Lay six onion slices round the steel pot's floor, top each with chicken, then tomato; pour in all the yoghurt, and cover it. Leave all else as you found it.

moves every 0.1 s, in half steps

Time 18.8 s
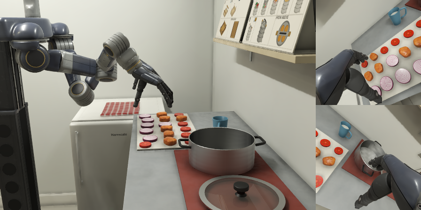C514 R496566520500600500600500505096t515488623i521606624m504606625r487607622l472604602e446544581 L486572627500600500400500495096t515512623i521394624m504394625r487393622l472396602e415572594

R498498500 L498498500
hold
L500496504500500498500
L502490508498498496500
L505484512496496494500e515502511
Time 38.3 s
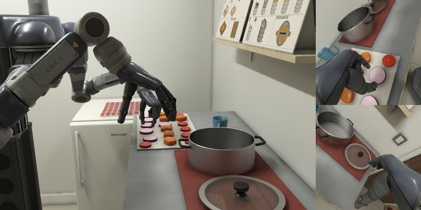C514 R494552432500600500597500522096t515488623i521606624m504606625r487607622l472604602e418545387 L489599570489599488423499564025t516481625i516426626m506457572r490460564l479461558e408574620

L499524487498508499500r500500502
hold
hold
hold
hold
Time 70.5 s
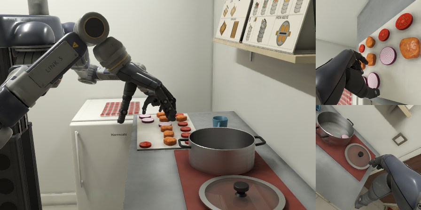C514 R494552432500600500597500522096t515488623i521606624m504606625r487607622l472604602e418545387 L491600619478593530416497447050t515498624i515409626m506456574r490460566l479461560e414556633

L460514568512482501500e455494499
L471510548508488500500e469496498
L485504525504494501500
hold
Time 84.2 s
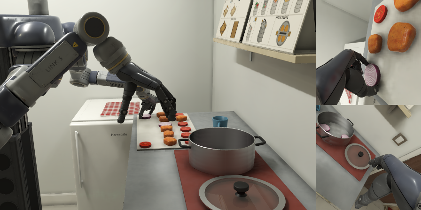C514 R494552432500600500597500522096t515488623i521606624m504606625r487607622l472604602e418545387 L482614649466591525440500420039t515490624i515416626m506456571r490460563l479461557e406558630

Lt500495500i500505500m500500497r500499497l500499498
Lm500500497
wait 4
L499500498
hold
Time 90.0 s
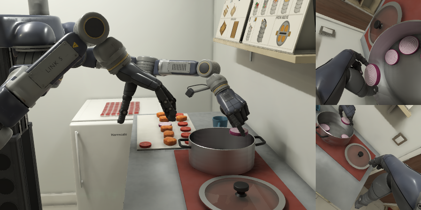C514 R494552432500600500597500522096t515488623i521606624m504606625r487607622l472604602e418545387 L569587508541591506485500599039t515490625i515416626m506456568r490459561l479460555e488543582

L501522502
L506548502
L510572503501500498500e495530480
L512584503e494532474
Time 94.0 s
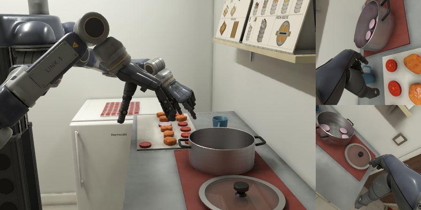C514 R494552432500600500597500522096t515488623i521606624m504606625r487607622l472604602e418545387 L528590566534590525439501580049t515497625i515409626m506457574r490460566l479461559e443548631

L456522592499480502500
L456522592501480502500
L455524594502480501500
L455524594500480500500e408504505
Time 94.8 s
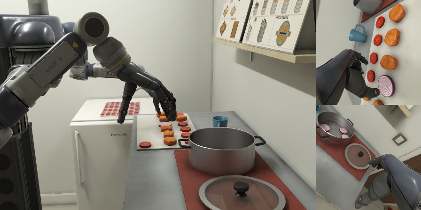C514 R494552432500600500597500522096t515488623i521606624m504606625r487607622l472604602e418545387 L510600604525591534419501559049t515497625i515409626m506457574r490460566l479461559e404551633

L475512549502488501500e465498493
L487506526e485500496
hold
hold
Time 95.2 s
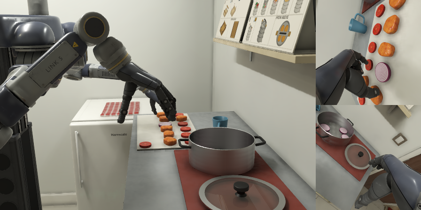C514 R494552432500600500597500522096t515488623i521606624m504606625r487607622l472604602e418545387 L505602613523590536415500553049t515497625i515409626m506457574r490460566l479461559e399551632

hold
hold
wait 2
L499500498
hold
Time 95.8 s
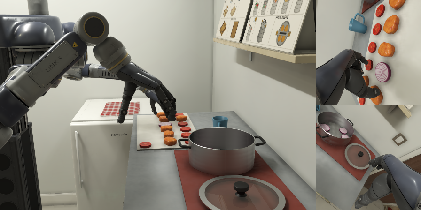C514 R494552432500600500597500522096t515488623i521606624m504606625r487607622l472604602e418545387 L506602613523590536415500553049t515497625i515409626m506457574r490460566l479461559e399551632

hold
hold
L503516497
L508534494t500497500i500503500
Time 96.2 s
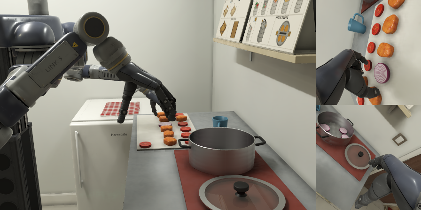C514 R494552432500600500597500522096t515488623i521606624m504606625r487607622l472604602e418545387 L506605613523590536415500553049t515497625i515409626m506457574r490460566l479461559e399552632

L506542493t500496500i500504500
L503542497
L501534498498500499500t500496500i500504500
L498522499t500496500i500504500
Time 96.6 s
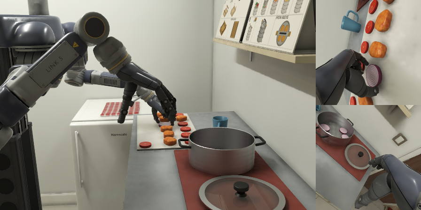C514 R494552432500600500597500522096t515488623i521606624m504606625r487607622l472604602e418545387 L507613612523591535415500553042t515493625i515414626m506457574r490460566l479461559e400557630

L496510501500500500500i500504500
Lt500502500i500504500
Lt501499500i501502500
Lt501496500i501504500m500500497r500500498l500500498
Lr500500497
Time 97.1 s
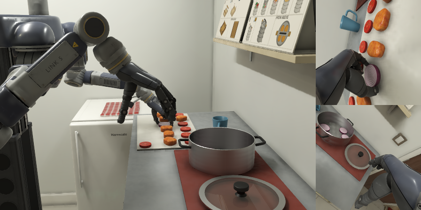C514 R494552432500600500597500522096t515488623i521606624m504606625r487607622l472604602e418545387 L507614612523591536415500553041t515492625i515417626m506456573r490460565l479461559e400558630

Lt500495500i500505500m500500497l501500497
Lm500500497r500500497
Lm500500497l500499498
Lt500495500m500500497r500499498l500499498
Lr500499498
hold
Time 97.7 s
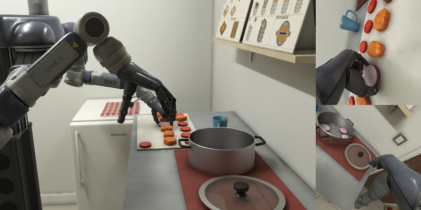C514 R494552432500600500597500522096t515488623i521606624m504606625r487607622l472604602e418545387 L507614612523591536415500553039t515491625i515417626m506456568r490459561l479460555e400558630

L500492500
L500480500
L501460496
L504444486
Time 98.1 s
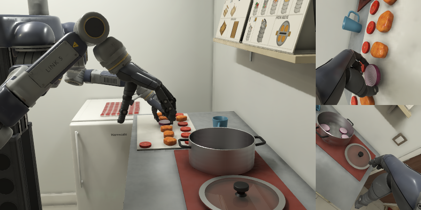C514 R494552432500600500597500522096t515488623i521606624m504606625r487607622l472604602e418545387 L507610612523591536415500553039t515491625i515417626m506456567r490459560l479460555e401556631

L515442458
L528450433
L539462415e581512505
L540470409e596512498
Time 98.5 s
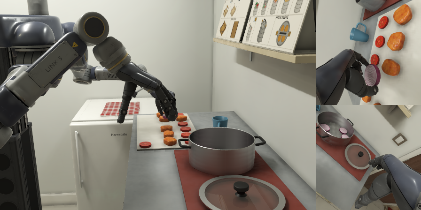C514 R494552432500600500597500522096t515488623i521606624m504606625r487607622l472604602e418545387 L513599599522591536415500553039t515491625i515417626m506456567r490459560l479460554e412556632

L541472405
L539472407
L539472407
L539474407e612496467
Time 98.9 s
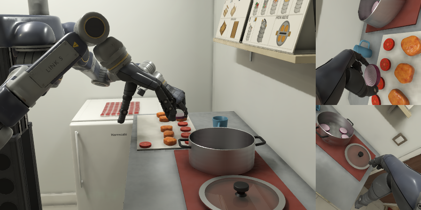C514 R494552432500600500597500522096t515488623i521606624m504606625r487607622l472604602e418545387 L522594581522591536415500553039t515491625i515417626m506456567r490459560l479460554e435558629

L541474407e609488462
L541472407e605486453
L543476408e601486444
L546480409e595482438
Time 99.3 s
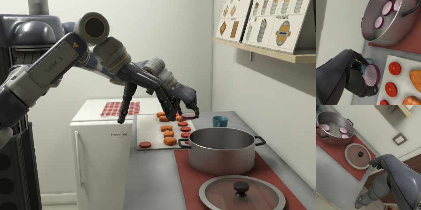C514 R494552432500600500597500522096t515488623i521606624m504606625r487607622l472604602e418545387 L531588561522591536415500553039t515491625i515417626m506456567r490459560l479460554e458556619

L552484412
L558490414
L562498419
L566502422e559480422
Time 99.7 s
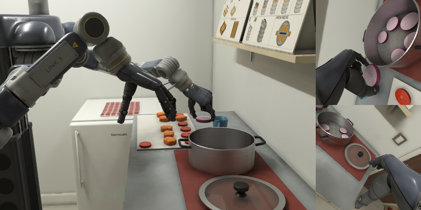C514 R494552432500600500597500522096t515488623i521606624m504606625r487607622l472604602e418545387 L546586539522591536415499553039t515491625i515417626m506456567r490459560l479460555e476552603

L567502424e554476421
L564502428
L552502443
L535500460
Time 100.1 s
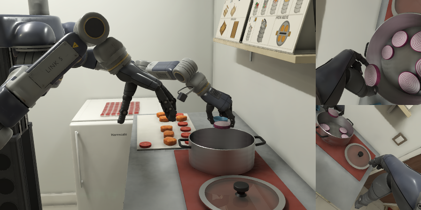C514 R494552432500600500597500522096t515488623i521606624m504606625r487607622l472604602e418545387 L560587524522591536415499553039t515491625i515417626m506456567r490459560l479460554e486548587

L517498482
hold
hold
L499500504
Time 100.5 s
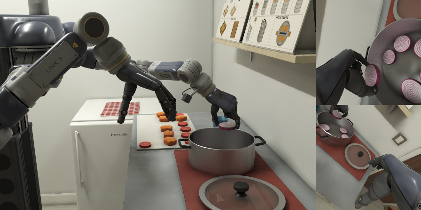C514 R494552432500600500597500522096t515488623i521606624m504606625r487607622l472604602e418545387 L562587521522591536415500553039t515491625i515417626m506456567r490459560l479460554e487547583

hold
L498504501
L499522504
L502546509
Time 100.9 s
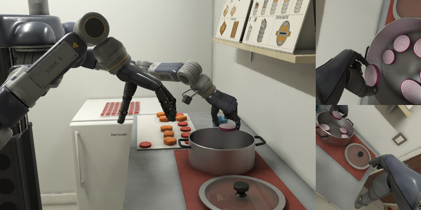C514 R494552432500600500597500522096t515488623i521606624m504606625r487607622l472604602e418545387 L562588521523591536415500553039t515491625i515417626m506456567r490459560l479460554e486548583

L505572514e490528499
L507586514e488530499
L505580514
L502562509
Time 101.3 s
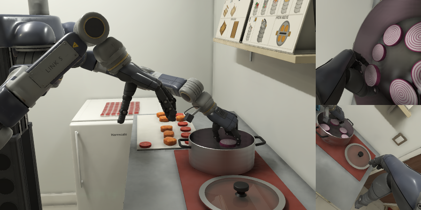C514 R494552432500600500597500522096t515488623i521606624m504606625r487607622l472604602e418545387 L564604524522591536415500553039t515491625i515417626m506456567r490459560l479460554e484555583

L500542506
L499526504t501497500i500504500
L497512503t500499500i500501500
L498502501t500501500i500499500
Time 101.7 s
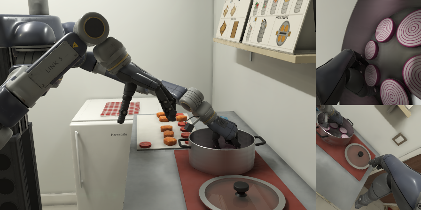C514 R494552432500600500597500522096t515488623i521606624m504606625r487607622l472604602e418545387 L564613524522591536415500553039t515491625i515417626m506456567r490459560l479460555e483558582

Lt499502500i500498500
Lt500503500i500497500
Li500497500
Li500497500m500500501r500500501l500500501
Lm500500504r500500502l500500502
Lm500500505r500499503l500500503
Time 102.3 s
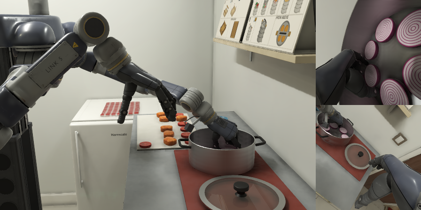C514 R494552432500600500597500522096t515488623i521606624m504606625r487607622l472604602e418545387 L564613524523591536415500553045t515494625i515413626m506457569r490459561l478460555e483558582

Li500499500m500500505r500500503l500500502
Ll500500502
Lr500500502
Lm500500501r500500502
Ll500501501
Lr500501501
hold
L499500504l501500501
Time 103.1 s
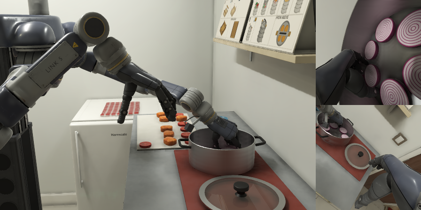C514 R494552432500600500597500522096t515488623i521606624m504606625r487607622l472604602e418545387 L564613524523591536415500553045t515495625i515412626m506457574r490460566l478461559e483558582

hold
L497498503
hold
hold
L498472501
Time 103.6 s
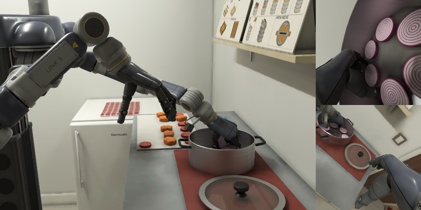C514 R494552432500600500597500522096t515488623i521606624m504606625r487607622l472604602e418545387 L564613525523591536415500553045t515495625i515412626m506457574r490460566l479461560e483558582

L496442499
L492414492e515462506
L485400486e518456503
L474396489498502501500e514458508
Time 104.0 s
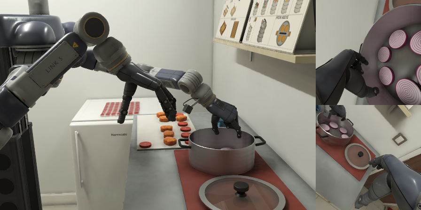C514 R494552432500600500597500522096t515488623i521606624m504606625r487607622l472604602e418545387 L562593522523591535415501553045t515495625i515412626m506457574r490460566l479461560e485551584

L461408498495502505500e507464520
L440442526487502511500
L419478549479502515500
L409500563477504517500
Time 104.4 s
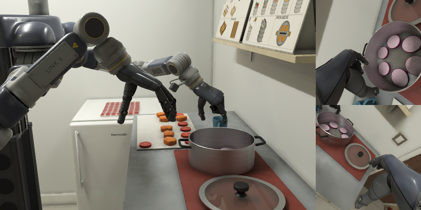C514 R494552432500600500597500522096t515488623i521606624m504606625r487607622l472604602e418545387 L551583526517595527416500555045t515495625i515412626m506457574r490460566l479461560e482550595

L407506565477504517500
L407512563477504517500e423544575
L411520564477504519500e414544569
L417532565477504519500e402552559
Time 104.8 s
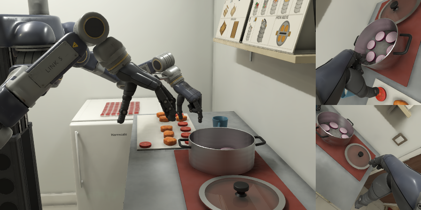C514 R494552432500600500597500522096t515488623i521606624m504606625r487607622l472604602e418545387 L531586539507599509418500558045t515495625i515412626m506457574r490460566l479461560e465560611

L421542566477504519500e391556544
L429552566477502519500e387556531
L438558564477502517500
L453552552482504514500
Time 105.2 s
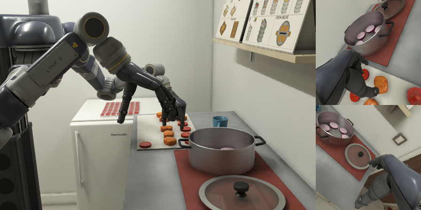C514 R494552432500600500597500522096t515488623i521606624m504606625r487607622l472604602e418545387 L513598554493599490420501560045t515495625i515412626m506457574r490460566l479461560e440572618

L468536535487502509500
L483520516494500507500
L495506505
hold
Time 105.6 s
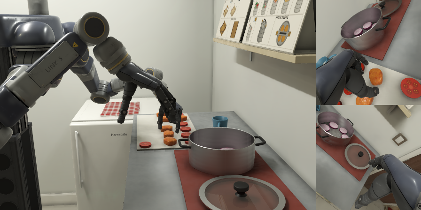C514 R494552432500600500597500522096t515488623i521606624m504606625r487607622l472604602e418545387 L511602557489598486420500560045t515495625i515412626m506457574r490460566l479461560e432575618

hold
L503516497t500501500
L506534493501502498500t500497500i500503500
L504544493t500496500i500504500
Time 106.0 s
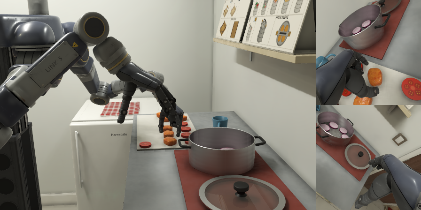C514 R494552432500600500597500522096t515488623i521606624m504606625r487607622l472604602e418545387 L512606556490599486421500561044t515494625i515413626m506457574r490460566l479461560e432577616

L503542497
L500532500t500496500i500504500
L498522499t500497500i500504500
L498510501t500497500i500504500
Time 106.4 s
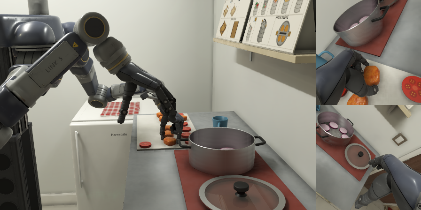C514 R494552432500600500597500522096t515488623i521606624m504606625r487607622l472604602e418545387 L512613556490599486421500561037t515489625i515418626m506457574r490460566l479461560e430580614

Lt500497500i500504500
L498500499t500497500i500505500
L498500499t500497500i500505500
Lt500498500i500503500
Lt501495499i501505499m500500497r500500498l500500498
Lr500500497
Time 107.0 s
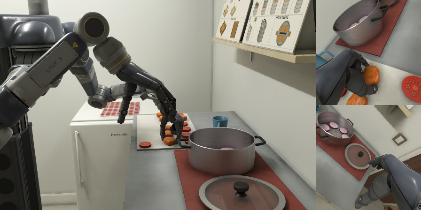C514 R494552432500600500597500522096t515488623i521606624m504606625r487607622l472604602e418545387 L512613556490599486421500561034t515488624i515421626m506457574r490460566l479461559e430580614

Lt501493499i501507499m500500497l500500497
Lt500493500m500500497r500500497
Lm500500497r500500497l500500498
Lm500500497l500500498
L498492501e504492507
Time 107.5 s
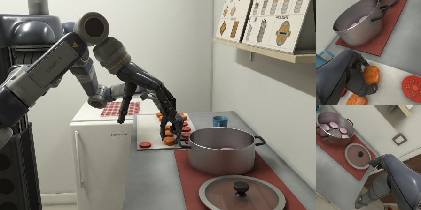C514 R494552432500600500597500522096t515488623i521606624m504606625r487607622l472604602e418545387 L512613556490599486421500561033t515487624i515422625m506457568r490460561l479460556e430580614

L498480499m500499498r499499498l500499498
L501460498
L503442495500502500500
L517430484500512500500
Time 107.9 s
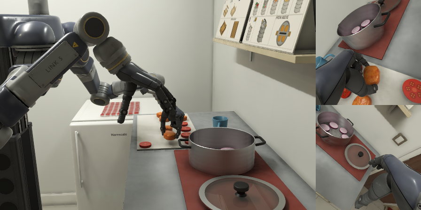C514 R494552432500600500597500522096t515488623i521606624m504606625r487607622l472604602e418545387 L513605555490599487421500561033t515487624i515422625m506456567r490459559l478459554e434576616

L531424467500522500500
L542426451500530500500e603440500
L549434438500532500500e607438484
L550448428498534499500e604444465
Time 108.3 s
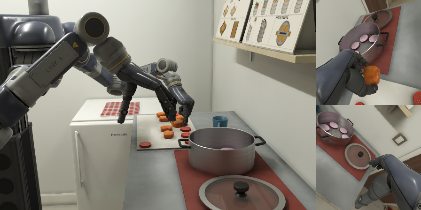C514 R494552432500600500597500522096t515488623i521606624m504606625r487607622l472604602e418545387 L520592547487599489433500574033t515487624i515422625m506456567r490459559l478459554e455564616

L550464420498536499500
L547482415500536500500
L546494411500534500500
L546500411499532498500
